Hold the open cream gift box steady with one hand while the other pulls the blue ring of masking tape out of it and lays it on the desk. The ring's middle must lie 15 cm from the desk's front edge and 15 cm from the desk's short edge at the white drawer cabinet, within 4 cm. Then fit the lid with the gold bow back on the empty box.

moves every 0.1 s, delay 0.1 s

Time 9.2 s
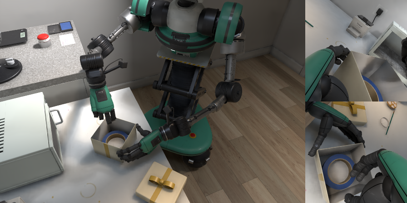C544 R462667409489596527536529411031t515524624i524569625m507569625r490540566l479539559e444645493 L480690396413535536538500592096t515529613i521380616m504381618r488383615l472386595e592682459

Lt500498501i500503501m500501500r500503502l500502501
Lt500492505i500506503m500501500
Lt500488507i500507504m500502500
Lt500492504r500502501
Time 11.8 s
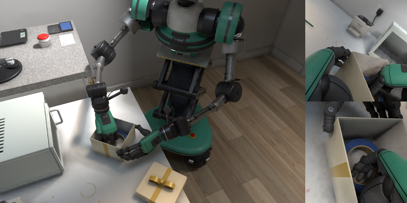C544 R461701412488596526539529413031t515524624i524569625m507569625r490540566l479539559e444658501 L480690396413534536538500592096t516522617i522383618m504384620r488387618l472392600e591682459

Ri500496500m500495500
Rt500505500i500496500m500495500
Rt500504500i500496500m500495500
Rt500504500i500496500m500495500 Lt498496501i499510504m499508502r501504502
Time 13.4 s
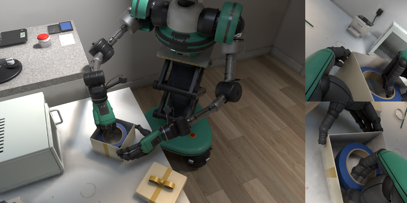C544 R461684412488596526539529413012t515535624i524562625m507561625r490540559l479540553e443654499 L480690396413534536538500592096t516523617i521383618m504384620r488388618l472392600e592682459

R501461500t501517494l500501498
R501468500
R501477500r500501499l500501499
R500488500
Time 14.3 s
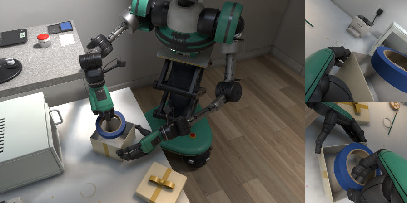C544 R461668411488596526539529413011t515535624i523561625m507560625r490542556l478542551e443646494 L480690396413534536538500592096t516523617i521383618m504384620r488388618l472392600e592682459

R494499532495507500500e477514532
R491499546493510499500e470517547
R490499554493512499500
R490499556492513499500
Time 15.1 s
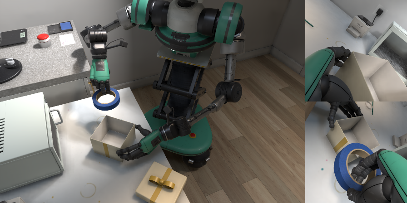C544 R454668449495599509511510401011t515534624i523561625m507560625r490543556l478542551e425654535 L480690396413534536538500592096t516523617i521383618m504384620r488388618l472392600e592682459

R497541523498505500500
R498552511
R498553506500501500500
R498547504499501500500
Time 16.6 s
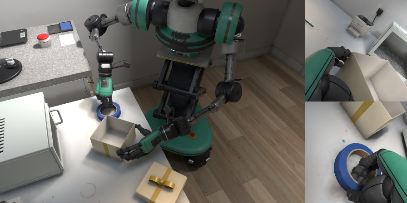C544 R453701459496600505504506400013t515533624i523561625m507560625r490543556l478542551e425653560 L480690396413534536538500592096t516525617i522383618m505384621r488388619l472392600e592682459

Rt500499500i500502500m500502500 Lt501501499i500498499m500498498r500498498l500497498
Rt500498500i500502500m500502500 L503499498t501502498i500499498m500498498r500498498
R500498500t500494500i500506500m500506500r500499501l500499501 L504498498t501505496i499496496m500494495r500493495l500494495
R500490500t500491500i500507500m500508500r500498504 L510490496499500499500t498510491i499491491m499490491r500488491l498487487
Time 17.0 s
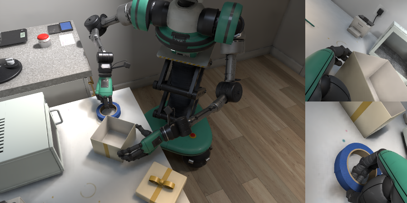C544 R453701459496600505504506400018t515531624i523564625m507563625r490543556l478542551e425653560 L481690395413534536538500592096t517526615i522380616m505381618r488384616l472389598e592682459

R499480500t500493500l501498505 L517481494498500496500t498509491i499490491m499491491
R496470497498500498500m500504500r500499507l501499503 L521474491495500492500i500494495m499494494r500492493l498492491
R490464492497500495500l501499505 L522474490493499490500m500497497r500495495
R480462486494500491500r500500504l500499504 L519476490491499488500l499496496
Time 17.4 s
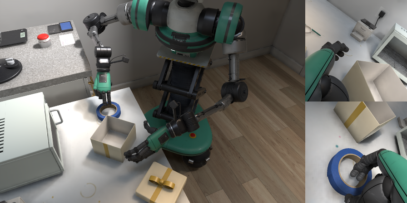C544 R452692458497600504504504400033t515523624i523570625m507571625r490540563l479540555e424650560 L488682392416543533538502593096t515536606i521370607m504370609r488372606l470379588e597680456

R473462481492500489500i500501500r500500502l500499504 L516479491490499487500r500498499
R470463479491501488500 L515480491490499486500l499497496
R470463478490500487500r500500501 L515482491491499487500
R472466480491500488500 L514483492491500488500
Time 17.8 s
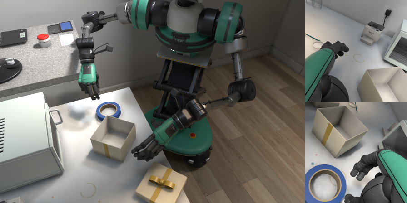C544 R441677450513599493503492400034t515523624i523571625m507571625r490540566l478539560e422646560 L495674387426562525537507593096t515537606i521370607m504370608r488369604l469375584e602674451

R475470482492500489500 L512485494492500489500
R482477486494500492500 L509489495494499491500
R488485491495500495500 L506492497496499494500
R494492495
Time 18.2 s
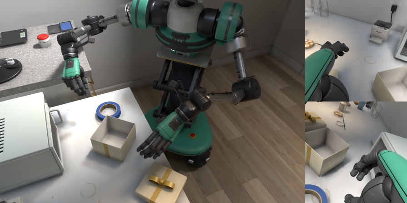C544 R432665442527595483502482402034t515523624i523571625m507571625r490540566l478539560e423649554 L500669384435574517537511592096t515537606i521370607m504370608r488369605l469375583e604669446

R498497498499501499500 L501498500
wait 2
L500500500
L500500500499500500500t500498503i500503503m500501501r500502501
Lt503491509i502508509m501507507r499524510l500506507
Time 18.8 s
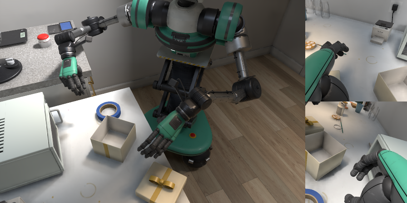C544 R431664441528594481501480402034t515523624i523571625m507571625r490540566l478539560e423650553 L501669384436575516537512592096t515537606i521370607m504370608r488369605l469375583e605668446

Lt500484514i502515513m502511511r500567502l504541522
Lt500482512i502524514m502519513r502579475l508576506
Lt502485508i501517509m501515510r503557452l509573469
Lt499491504m500512506l506540459
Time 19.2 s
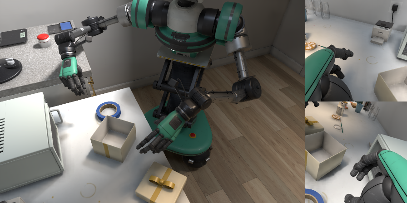C544 R431664441528594481501480402034t515523624i523571625m507571625r490540566l478539560e423650553 L501669384436575516537512592096t516522619i523386621m506382619r487437605l473422605e605668446

Ll501508472
Lm500503501l500500491
Lt500496501i500503500m500504500r500500499l500499496
L502498497499500498500t500491501i500508500m500509500r500500499l501500498
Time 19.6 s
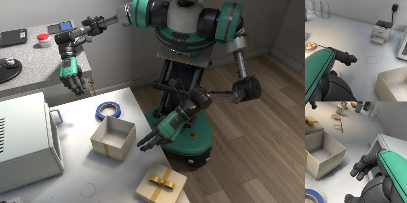C544 R431664441528594481501480402034t515523624i523571625m507571625r490540566l478539560e423650553 L501669384436575516537512592096t515513623i524396625m506393625r490460567l478461562e605668446

L503497494497500496500t500489501i500510500m500512500
L504496490495500495500t500487500i500508499m500512500
L505496488494500493500t500488500i500509499m500512500
L506496486493499492500t500488500i500511500m500512500
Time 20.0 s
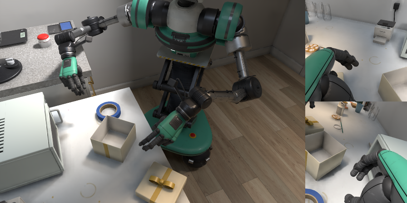C544 R431664441528594481501480402034t515523624i523571625m507571625r490540566l478539560e423650553 L502668381441580512538515591074t515497624i523409625m506408625r490460566l479461560e604665444

L506495485493499492500t500486500i500512500m500512500
L506496485493499492500t500488500i500512500m500512500
L506497486493499492500t500490500i500511500m500511500
L506499486493499492500t500494499i500504499m500503499r500500499l500500499
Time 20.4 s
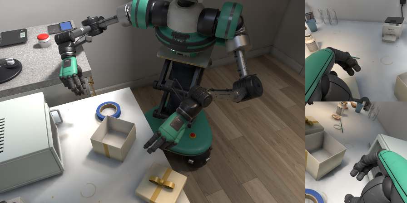C544 R431664441528594481501480402034t515523624i523571625m507571625r490540566l478539560e423650553 L505667375449586504539519590046t515483624i523422625m506422625r490460566l479461560e603662442

L506501486493499491500t500502500i500501500m500501500r501500500l500499500
L506503485492499491500t500499500i500501500m500502500r500500501l501500500
L506505485493499492500t501489498i500506499m500506499r500500499l500500499
L506507486493499492500t500499500i500501500m500501500r499500500l500501500
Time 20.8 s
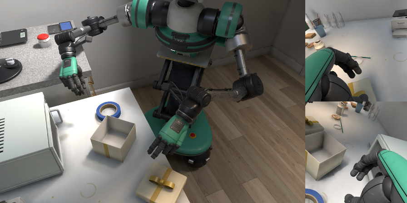C544 R431664441528594481501480402034t515523624i523571625m507571625r490540566l478539560e423650553 L508667368461592494541523588038t515480624i523427625m506427625r490460566l479461560e602659440

L506509486493499492500t500495500i500502500m500503500l500500499
L506511486492500492500t499504501i500498501m500499501r500500501l500500501
L506512486493500492500
L505512487493499492500
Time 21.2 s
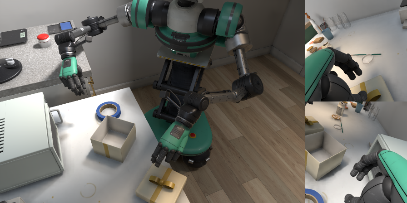C544 R431664441528594481501480402034t515523624i523571625m507571625r490540566l478539560e423650553 L511671362472595484543527586029t515474624i523430625m506431625r490460566l479461559e601658439

L504511488494499493500
L504510490495499494500
L504508492496499496500
L503505494496500497500
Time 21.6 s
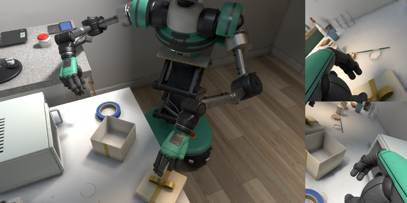C544 R431664441528594481501480402034t515523624i523571625m507571625r490540566l478539560e423650553 L514676356482595476545529584033t515477624i523429625m506429625r490460566l478461560e599657438

L502504496497500497500
L501502498
hold
hold
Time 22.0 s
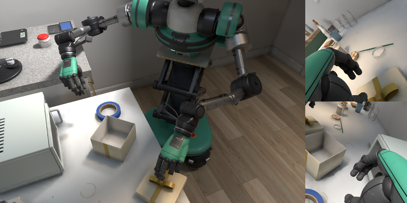C544 R431664441528594481501480402034t515523624i523571625m507571625r490540566l478539560e423650553 L515678354486595472546531583033t515477624i523429625m506429625r490460566l478461560e599658438

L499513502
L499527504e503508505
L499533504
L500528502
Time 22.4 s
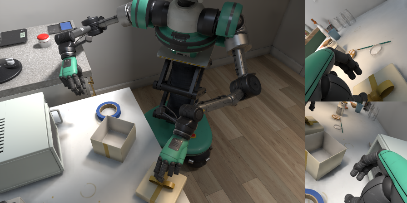C544 R431664441528594481501480402034t515523624i523571625m507571625r490540566l478539560e423650553 L514684355486595473546531583033t515477624i523429625m506429625r490460566l478461560e599659439

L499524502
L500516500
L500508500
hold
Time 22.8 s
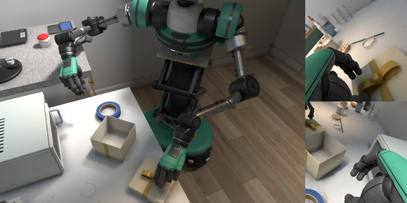C544 R431664441528594481501480402034t515523624i523571625m507571625r490540566l478539560e423650553 L514694356486595472546531583033t515477624i523429625m506429625r490460566l478461560e599663441

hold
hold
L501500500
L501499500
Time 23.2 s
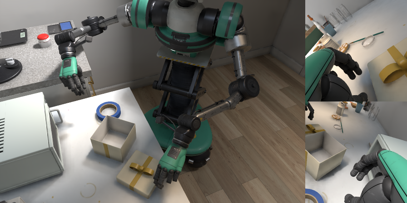C544 R431664441528594481501480402034t515523624i523571625m507571625r490540566l478539560e423650553 L514694356486595472546531583033t515477624i523429625m506429625r490460566l478461560e599663442

L500490500
L499478501
R500499501 L493474506
L485478513
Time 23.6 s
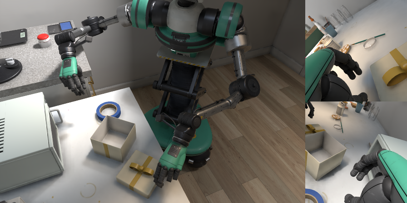C544 R431664441528594481501480402034t515523624i523571625m507571625r490540566l478539560e423650553 L514690356486595472546531583033t515477624i523429625m506429625r490460566l478461560e599662441

L475487519500501500500
L470494522
L471503522e484502501
L474509520500501500500
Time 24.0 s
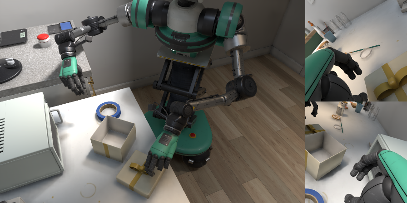C544 R431664441528594481501480402034t515523624i523571625m507571625r490540566l478539560e423650554 L505684363486595472547531583033t515477624i523429625m506429625r490460566l478461560e595662441

L483516513
L494521505
L499519501
L501515500
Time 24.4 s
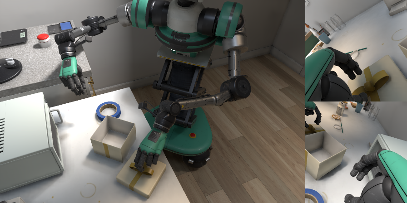C544 R431664441528594481501480402034t515523624i523571625m507571625r490540566l478539560e423650554 L497690368486595472547531582033t515477624i523429625m506429625r490460566l478461560e590664442

L500508500
hold
hold
hold
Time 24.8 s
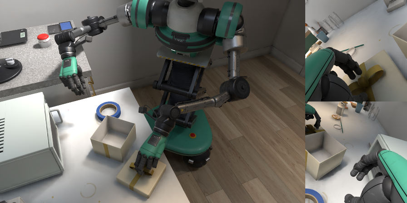C544 R431664441528594481501480402034t515523624i523571625m507571625r490540566l478539560e423650554 L497694368485595472547531582033t515477624i523429625m506429625r490460566l478461560e590665443

L501489500
L500479499
L494480496
L489491494
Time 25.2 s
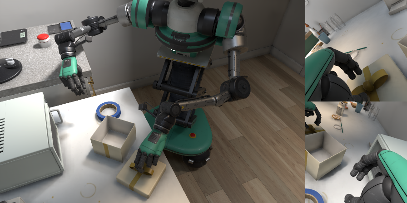C544 R431664441528594481501480402034t515523624i523571625m507571625r490540566l478539560e423650554 L497689368485595472547531582033t515477624i523429625m506429625r490460566l478461560e590664442

L490505494
L495514497
L499516499
L500513500
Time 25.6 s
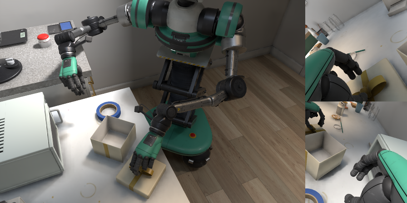C544 R431664441528594481501480402034t515523624i523571625m507571625r490540566l478539560e423650554 L494692366486595473547531582033t515477624i523429625m506429625r490460566l478461560e586663442

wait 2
L500500500
hold
Lt500497500i500503500m500503500
Lt500495500i500505500m500505500
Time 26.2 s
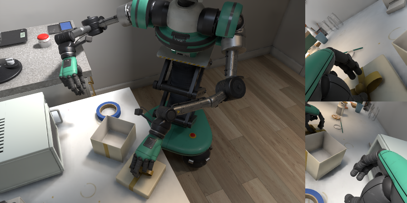C544 R431664441528594481501480402034t515523624i523571625m507571625r490540566l478539560e423650554 L494694366485595472547531582033t515477624i523429625m506429625r490460566l478461560e586664443

Li500505500m500505500
Lt500496500i500505500m500505500
Lt500496500i500505500m500505500
Lt500496500i500505500m500505500
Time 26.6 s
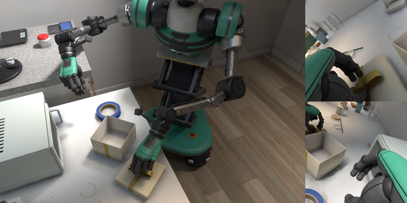C544 R431664441528594481501480402034t515523624i523571625m507571625r490540566l478539560e423650554 L494695366485595473547531582023t515473624i523435626m506435625r490460566l478461560e586664443

Lt500496500i500505500m500505500
Lt500496500i500506500m500505500
Lt500498499i500502499m500501499
Lt501493498i500503498m500502498r500500498l501500498
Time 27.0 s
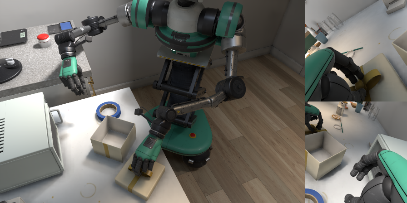C544 R431664441528594481501480402034t515523624i523571625m507571625r490540566l478539560e423650554 L494694366485595472547531582015t515470625i524440626m506440626r490460566l478461560e586664443

L501499500t501489497i499504498m500504498r500500497
L500490500t501490497m500504498r500500497l501500497
L500480500i499505499m500505498r500500497
L500468501r500500497l501500497e501488492
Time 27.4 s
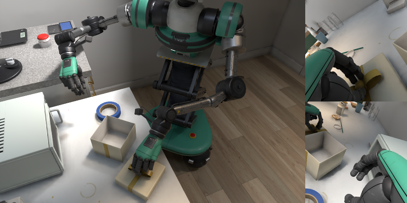C544 R431664441528594481501480402034t515523624i523571625m507571625r490540566l478539560e423650554 L494693366486595473547531582013t515468624i524440625m506440625r490460564l479461558e586664442

L500459502r500500497e500484490
L499451502r500500497l500500498e497482490
L497451504500499500500r500499497l500500498e494482491
L489461516500498500500
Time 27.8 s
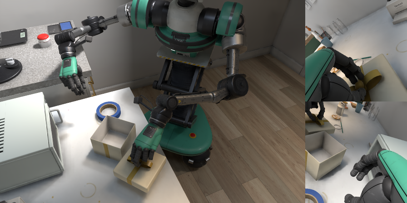C544 R431664441528594481501480402034t515523624i523571625m507571625r490540566l478539560e423650554 L494677366485595472547531582013t515469624i524440625m506441625r490460560l479461554e586658439

L480475528500496500500r500499498l500499498
L472488537500495499500
L469497541501495499500
L469501543501495500500r499499499l500499499
